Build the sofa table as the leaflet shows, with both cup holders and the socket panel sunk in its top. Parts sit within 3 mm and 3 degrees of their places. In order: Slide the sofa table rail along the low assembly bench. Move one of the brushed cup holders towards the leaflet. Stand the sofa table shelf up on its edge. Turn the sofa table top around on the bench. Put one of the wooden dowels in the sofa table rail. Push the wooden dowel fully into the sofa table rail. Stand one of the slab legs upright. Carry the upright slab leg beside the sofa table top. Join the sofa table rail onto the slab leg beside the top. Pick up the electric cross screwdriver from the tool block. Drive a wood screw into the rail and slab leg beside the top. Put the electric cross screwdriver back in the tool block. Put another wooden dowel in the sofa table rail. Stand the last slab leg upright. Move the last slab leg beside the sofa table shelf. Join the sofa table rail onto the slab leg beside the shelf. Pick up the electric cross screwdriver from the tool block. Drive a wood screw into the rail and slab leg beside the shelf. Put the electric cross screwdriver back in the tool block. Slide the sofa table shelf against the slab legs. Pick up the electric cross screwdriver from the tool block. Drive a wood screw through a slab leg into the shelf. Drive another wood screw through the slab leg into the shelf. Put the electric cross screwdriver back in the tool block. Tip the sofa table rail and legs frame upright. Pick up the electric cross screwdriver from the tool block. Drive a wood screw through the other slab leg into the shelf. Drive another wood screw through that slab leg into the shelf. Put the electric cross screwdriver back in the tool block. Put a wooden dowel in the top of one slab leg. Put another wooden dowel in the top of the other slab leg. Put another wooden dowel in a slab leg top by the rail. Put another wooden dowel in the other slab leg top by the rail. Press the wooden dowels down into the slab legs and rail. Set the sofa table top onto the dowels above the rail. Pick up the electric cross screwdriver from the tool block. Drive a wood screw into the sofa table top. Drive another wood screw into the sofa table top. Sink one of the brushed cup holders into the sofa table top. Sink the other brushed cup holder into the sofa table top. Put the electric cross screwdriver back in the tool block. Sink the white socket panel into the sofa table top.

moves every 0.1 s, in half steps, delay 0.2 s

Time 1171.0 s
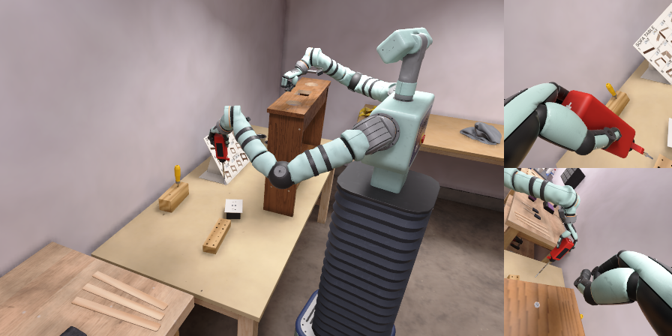C528 R538606633476596487416472454000t529554586i517535554m505534553e628602676 L470643577507598521577508436031t531484603i514437605m503443604e526634501

L543400524501510498500
L544400520501510498500
L544400519500508500500
L547400517497508501500e487438527
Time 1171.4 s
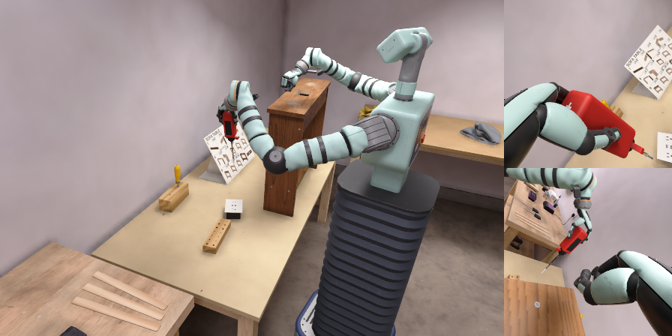C528 R538606633476596487416472454000t529554586i517535554m505534553e628602676 L479622583509597521572508431031t531484603i514437605m503443604e521623505

L548400513497510501500
L550400514497510501500
L551402512497508503500
L552402508496508505500
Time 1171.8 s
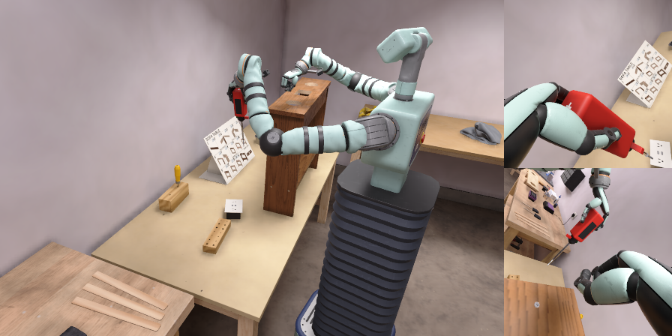C528 R538606633476596487416472454000t529554586i517535554m505534553e628602676 L488601587510598519567508426031t531484603i514437605m503443604e518608509

L554402507496508507500e505422525
L555404505494506506500e510426526
L556406503494506506500e515424526
L552414502496506507500
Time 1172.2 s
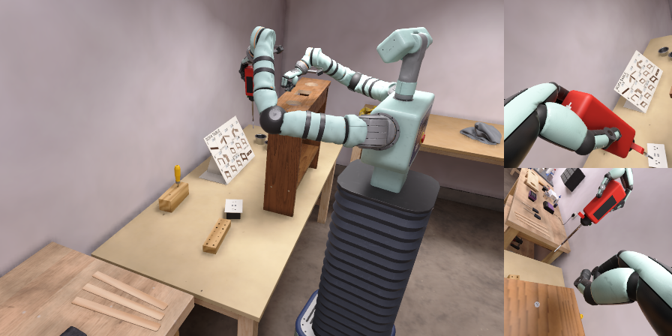C528 R538606633476596487416472454000t529554586i517535554m505534553e628602676 L499580590507599515562508422031t531484603i514437605m503443604e518591513

L544426502496506507500
L532444500496504505500
L522462497499502504500
L514476496
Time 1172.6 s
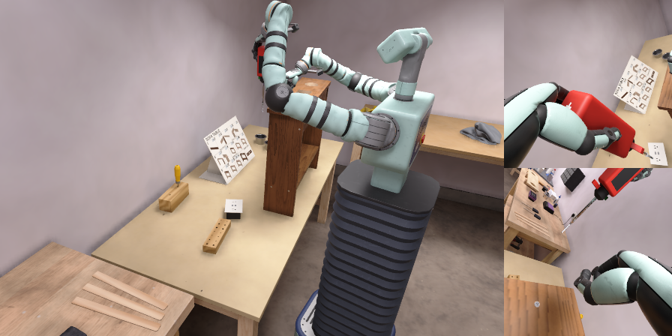C528 R538606633476596487416472454000t529554586i517535554m505534553e628602676 L510562590502599510558507419031t531484603i514437605m503443604e522575518

hold
hold
hold
hold
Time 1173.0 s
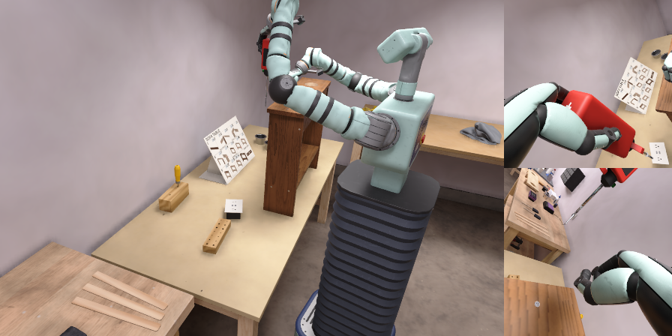C528 R538606633476596487416472454000t529554586i517535554m505534553e628602676 L513557590501600509557507418031t531484603i514437605m503443604e523570518

hold
hold
L505496497
hold
L503496497
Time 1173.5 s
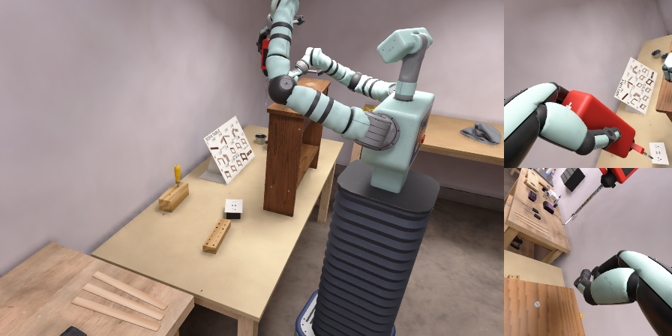C528 R538606633476596487416472454000t529554586i517535554m505534553e628602676 L513557590501600510557508418031t531484603i514437605m503443604e523570518

hold
hold
hold
B500497500
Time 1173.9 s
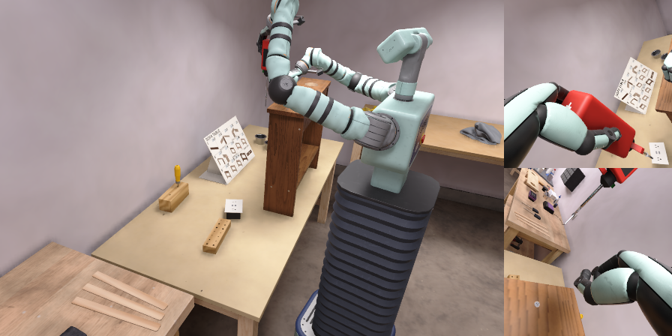C528 R538606633476596487416472454000t529554586i517535554m505534553e628602676 L513557590501600510557507418031t531484603i514437605m503443604e523570518

B500492501
B501487502
B502481503
B502476504
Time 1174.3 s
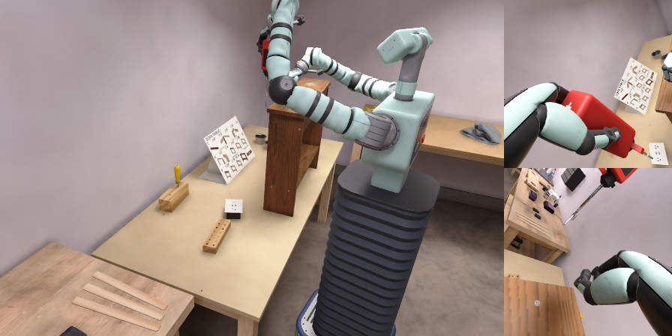C528 R538606634476596487416473454000t529554586i517535554m505534553e629602678 L513557591501599510557508418031t531484603i514437605m503443604e524570519

B502471504
B502465505
B502460506
B503457506
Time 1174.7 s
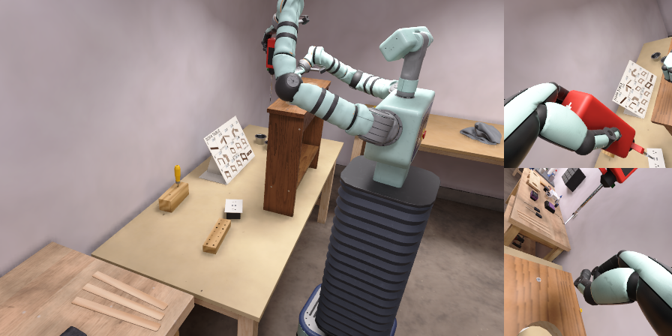C528 R543606644476596486416472453000t529554586i517535554m505534553e633602687 L519557601501600510558508419031t531484603i514437605m503443604e530570528

B503452507
B504448507
B504444508
B504441509
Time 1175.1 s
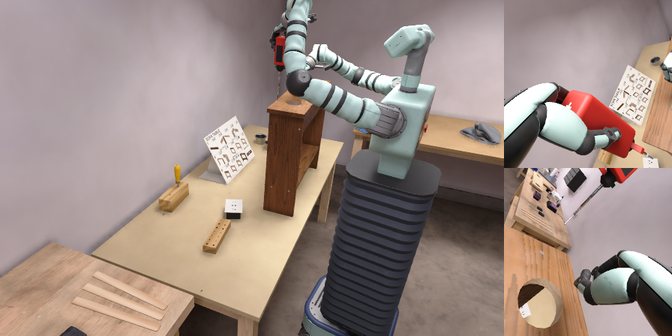C528 R551606659476596486417473451000t529554586i517535554m505534553e639602704 L528557615501600510560508420031t531484603i514437605m503443604e540570542

B504438509
B505435509
B505433510
B505432510
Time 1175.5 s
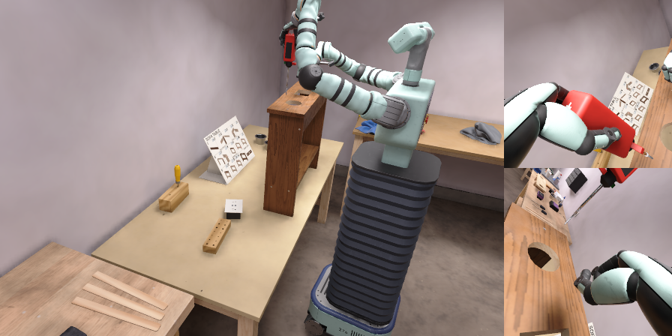C528 R562606681477596485419472449000t529554586i517535554m505534553e648602727 L539557637500600510562508422031t531484603i514437605m503443604e553570563

B505430510
B505429510
B505429510
B505428510
